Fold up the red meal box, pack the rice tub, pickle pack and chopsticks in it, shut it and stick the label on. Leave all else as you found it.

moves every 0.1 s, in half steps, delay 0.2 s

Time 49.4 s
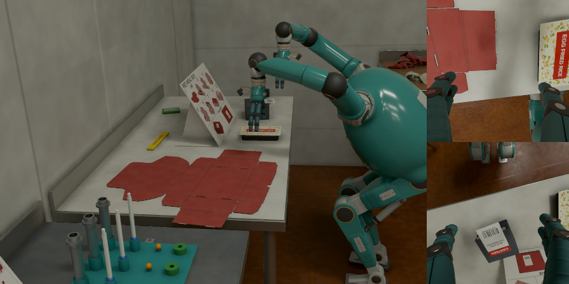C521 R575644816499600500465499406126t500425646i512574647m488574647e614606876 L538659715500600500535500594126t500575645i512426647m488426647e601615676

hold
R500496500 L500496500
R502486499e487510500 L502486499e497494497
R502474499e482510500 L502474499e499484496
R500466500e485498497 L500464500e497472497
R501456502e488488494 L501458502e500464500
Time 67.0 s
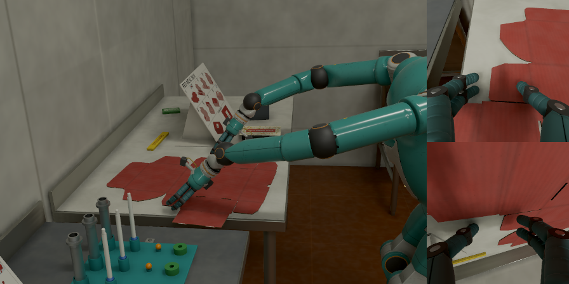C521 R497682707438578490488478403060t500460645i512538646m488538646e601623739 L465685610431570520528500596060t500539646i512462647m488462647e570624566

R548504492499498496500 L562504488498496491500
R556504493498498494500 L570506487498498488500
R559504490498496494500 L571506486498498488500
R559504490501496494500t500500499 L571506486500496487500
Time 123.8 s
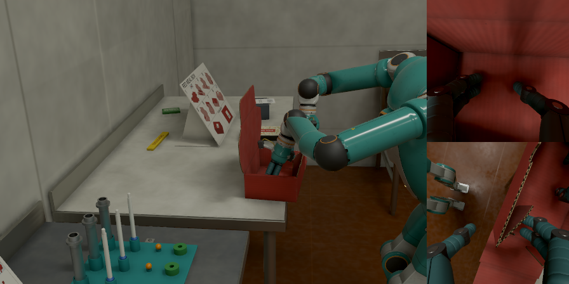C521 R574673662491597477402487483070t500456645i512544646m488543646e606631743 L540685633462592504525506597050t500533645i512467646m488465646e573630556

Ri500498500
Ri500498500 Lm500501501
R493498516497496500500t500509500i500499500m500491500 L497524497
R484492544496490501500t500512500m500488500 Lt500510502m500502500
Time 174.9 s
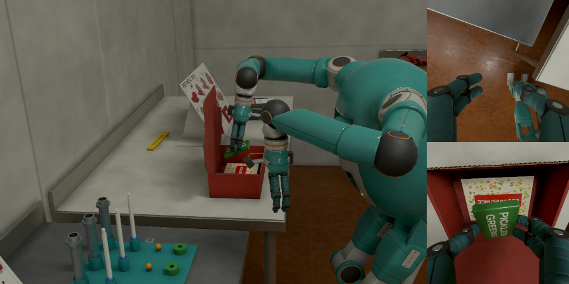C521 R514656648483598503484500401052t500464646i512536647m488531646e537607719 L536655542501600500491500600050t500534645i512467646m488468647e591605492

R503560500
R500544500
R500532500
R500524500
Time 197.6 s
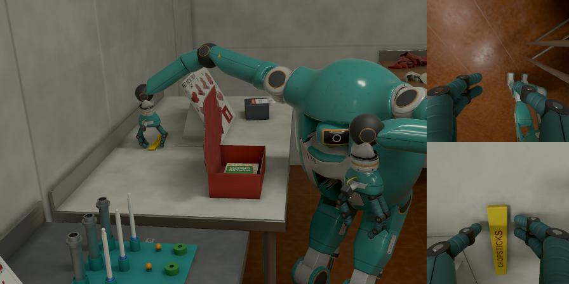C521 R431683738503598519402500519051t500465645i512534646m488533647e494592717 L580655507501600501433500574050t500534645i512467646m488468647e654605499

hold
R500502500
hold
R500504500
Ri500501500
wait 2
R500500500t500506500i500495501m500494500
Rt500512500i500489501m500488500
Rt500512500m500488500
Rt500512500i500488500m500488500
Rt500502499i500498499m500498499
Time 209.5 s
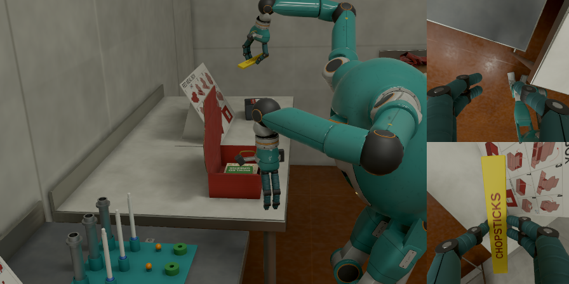C521 R540608777477593528423465553026t500478645i512521646m488521646e626565753 L531655546501600500493500600050t500534645i512467646m488468647e584605495

B490508449
B491506458
B493505468
B495503477
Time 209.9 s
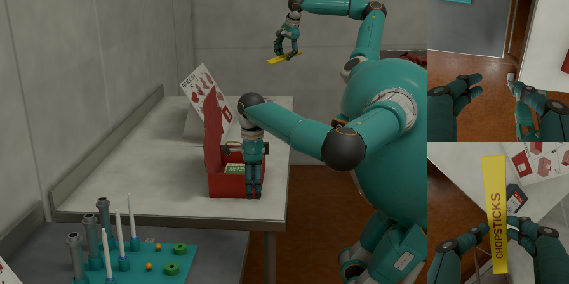C521 R573608787482593532434464566026t500478645i512521646m488521646e653565747 L523655561501600500511500599050t500534645i512467646m488468647e566605501

B498502487
hold
hold
hold
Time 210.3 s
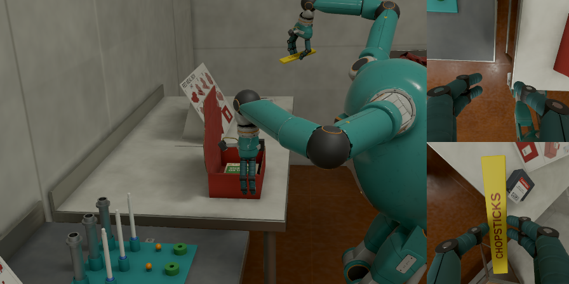C521 R588608789485593534439464571026t500478645i512521646m488521646e665565744 L520655568501600500519500598050t500534645i512467646m488468647e559605505

hold
hold
hold
hold
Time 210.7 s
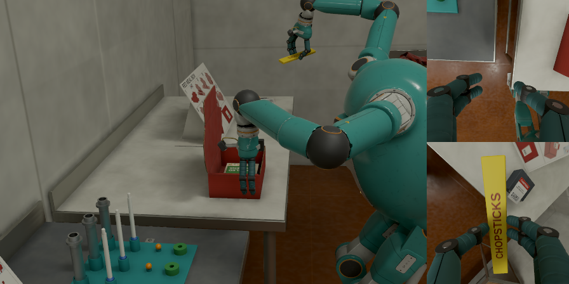C521 R587608789485593534439465571026t500478645i512521646m488521646e664565744 L520655568501600500518500598050t500534645i512467646m488468647e559605505

R482528463497494497500e497518515
R464558424495488494500e489522522
R455568410496486493500e478514521
R456568412496486493500
R456568412495486494500
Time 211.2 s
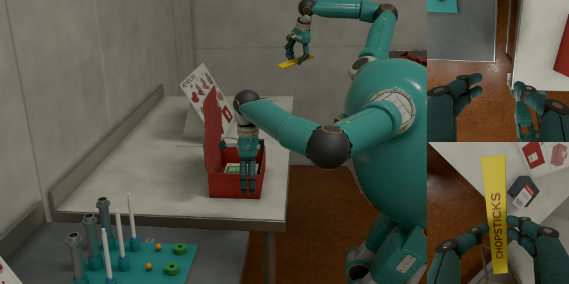C521 R584614781486594531435467569026t500478645i512521646m488521646e663568746 L520655568501600500518500598050t500534645i512467646m488468647e559605505

R458568413492488494500
R456566412492486494500
R455562410493486495500
R454548406493486495500
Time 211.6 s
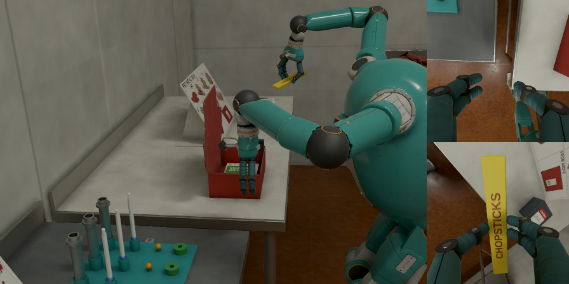C521 R574629762488596527427473563026t500478645i512521646m488521646e655570752 L520655568501600500518500598050t500534645i512467646m488468647e559605505

R452532400493486495500
R449522397493486495500
R445516395493486495500e369580519
R445514395495486494500
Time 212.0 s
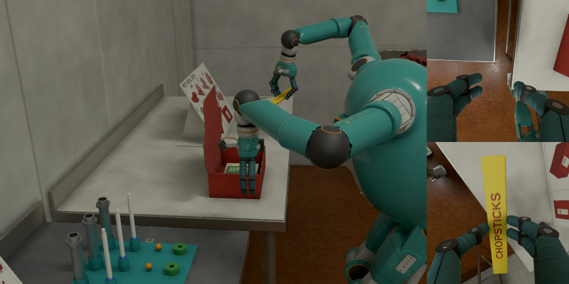C521 R564640741490597522420479556026t500478645i512521646m488521646e637581760 L520655568501600500518500598050t500534645i512467646m488468647e559605505

R447512394495486494500
R447514394493486495500
R448514392493484495500e380530454
R448514392493484495500e395500447
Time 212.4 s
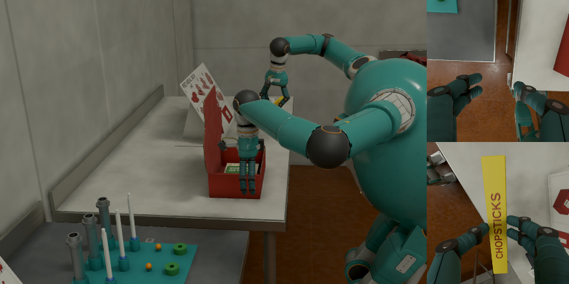C521 R552643718492598517413485548026t500478645i512521646m488521646e607598761 L520655568501600500518500598050t500534645i512467646m488468647e559605505

R447514394493486498500e403494438
R447514394493486498500e408508431
R447516394493486495500e415502427
R447518396493486498500e424498423
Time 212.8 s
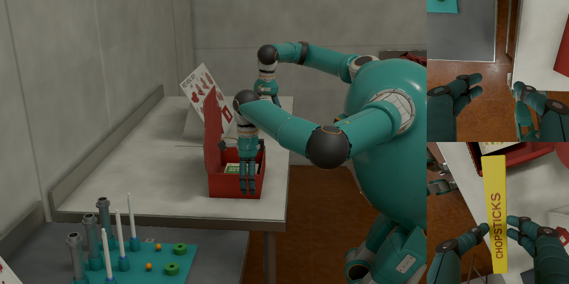C521 R541646694494599511408490538026t500478645i512521646m488521646e583601749 L520655568501600500518500598050t500534645i512467646m488468647e559605505

R445520398493486498500e431508422
R443520399493484498500
R443520399493484498500
R442520397492486499500
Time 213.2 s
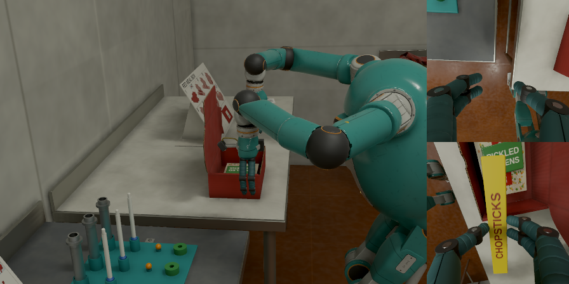C521 R529650671496600506404495529026t500478645i512521646m488521646e565602732 L520655568501600500518500598050t500534645i512467646m488468647e559605505

R446522405493488498500
R468514441494492499500
hold
hold
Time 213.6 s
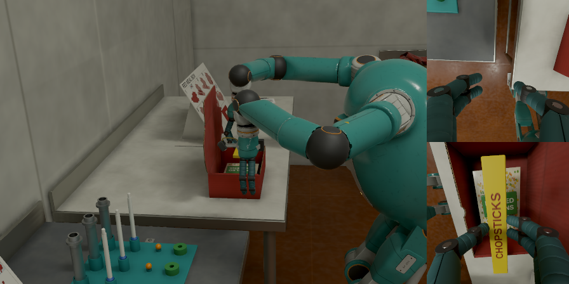C521 R516655649499600502402498518026t500478645i512521646m488521646e554606711 L520655568501600500518500598050t500534645i512467646m488468647e559605505

hold
hold
hold
R497530500
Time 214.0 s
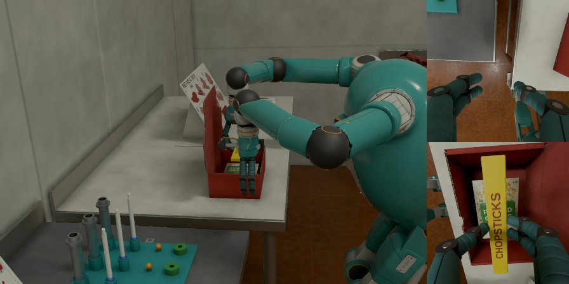C521 R515655646498600500401498517026t500478645i512521646m488521646e554607710 L520655568501600500518500598050t500534645i512467646m488468647e559605505

R497560500
R500568500
R500560500e503524500
R502546499
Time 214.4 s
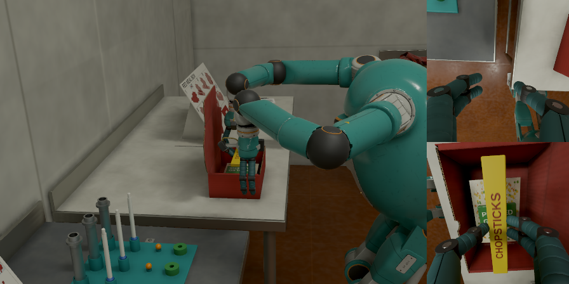C521 R515662646498600500401498517026t500478645i512521646m488521646e554610710 L520655568501600500518500598050t500534645i512467646m488468647e559605505

R500530500
R500516500
hold
R502500499
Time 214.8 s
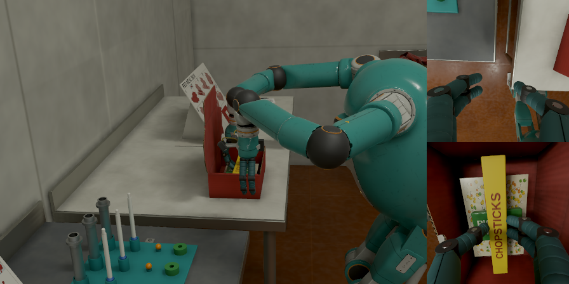C521 R515672646498600500401498517026t500478645i512521646m488521646e554615710 L520655568501600500518500598050t500534645i512467646m488468647e559605505

hold
R500500500
R498502501
R500506500
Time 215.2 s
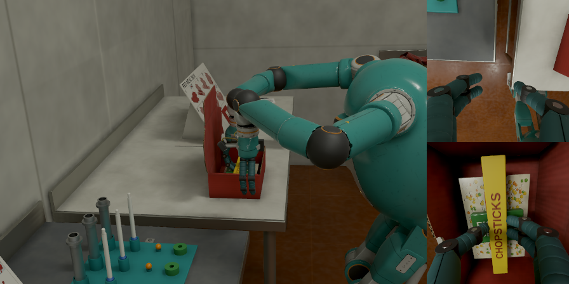C521 R515673646498600500401498517026t500478645i512521646m488521646e554615710 L520655568501600500518500598050t500534645i512467646m488468647e559605505

hold
R500504500
hold
hold
R500502500t500504499i500498500m500497499
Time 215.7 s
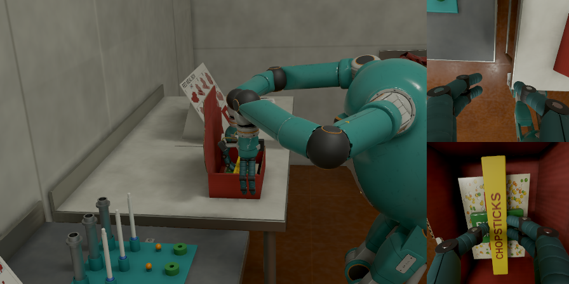C521 R515673646498600500401498517025t500478645i512521647m488521646e554616710 L520655568501600500518500598050t500534645i512467646m488468647e559605505

R500500500t500501500i500499500m500500501
Rt500498500i500502500m500501500
R500500500t500497500i500503500m500503500
Rt500496500i500504500m500504500
Rt500492500i500507500m500508500
Rt500491500m500506500
Rt500492500
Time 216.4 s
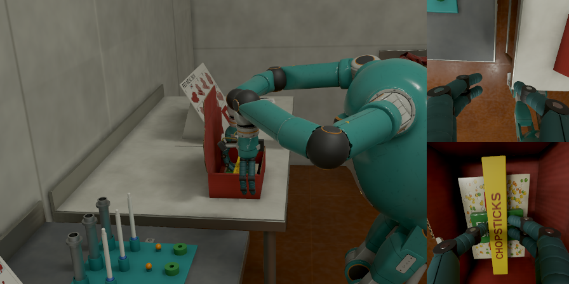C521 R515673646498600500401498517032t500475645i512525647m488524647e554616710 L520655568501600500518500598050t500534645i512467646m488468647e559605505

Rt500497500
Rt500501500
hold
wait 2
R500466500
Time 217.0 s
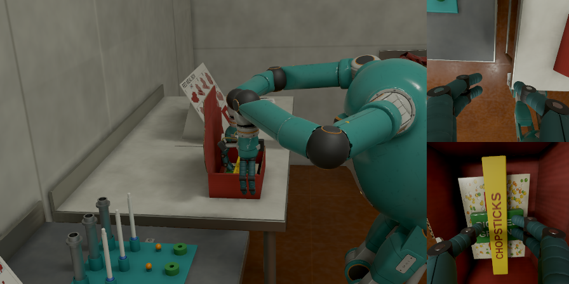C521 R515673646498600500401498517044t500468646i512530647m488530647e554616710 L520655568501600500518500598050t500534645i512467646m488468647e559605505

R500434500
R500420500
R500430500
R498456501
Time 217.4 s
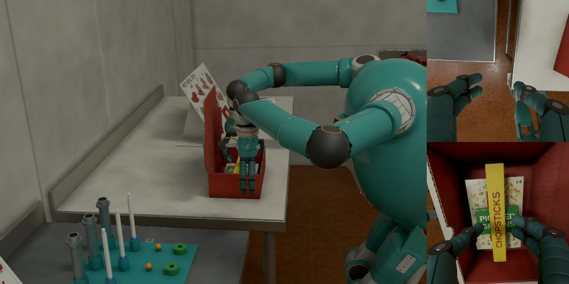C521 R515664646498600500401498517044t500469646i512530647m488530647e554612710 L520655568501600500518500598050t500534645i512467646m488468647e559605505

R498486501502500499500
hold
hold
R515466537476488512500t500496500i500504500m500504500 L475482520517522499500t500503500i500497500m500496500
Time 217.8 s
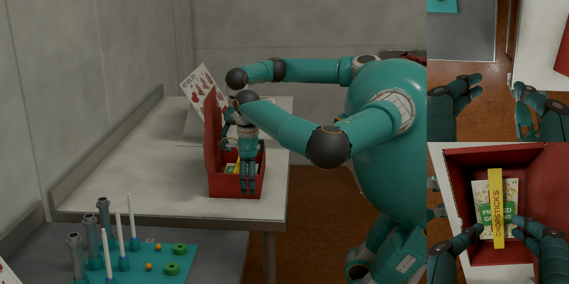C521 R515656646498600500401498517044t500469646i512530647m488530647e554607709 L520655568501600500518500598050t500534645i512467646m488468647e559605505

R528432575452476524500t500494500i500506500m500506500e574500654 L450464540534544498500
R533420597445474527500m500506500e605504667 L441456551539550497500m500497500
R532424596446472529500e622514646 L441458551538550500500
R522424593447474533500e630516624 L440460546541550503500
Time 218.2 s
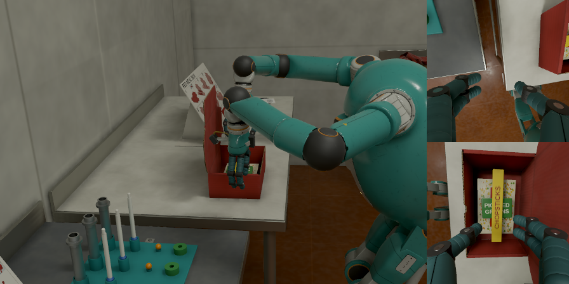C521 R518647656488597478401490507051t500465646i512533647m488533647e561607725 L513650574504599516538484591054t500536645i512465646m488465647e557606506

R514426597448476535500 L441464545541550506500
R508426602449478536500 L440460546542548510500
R498428602451480538500 L441458548543544514500
R469448579452482539500 L441462548544544516500
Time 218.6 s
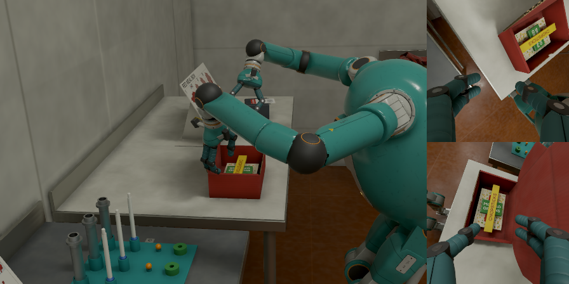C521 R523629676475576440406466496055t500463646i512535647m488536647e588610753 L500641585513590541568462562055t500537645i512465646m488464647e549611514

R435470553452484539500 L443464544543542514500
R404492532453486541500 L465480526526526510500
R393504515456490541500 L486494509508508504500
R430506503472496526500
